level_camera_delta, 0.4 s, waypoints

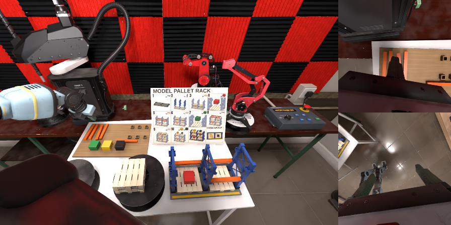R 472 289 -58, 1 100 0, 89 -1 -45, 110. L -423 507 554, 2 93 37, 98 5 -18, 0. Base. Head 27 40. Camera 602, 0 64 77, 100 0 0

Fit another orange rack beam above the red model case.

R500500500 L461537532504487498500 B500500500
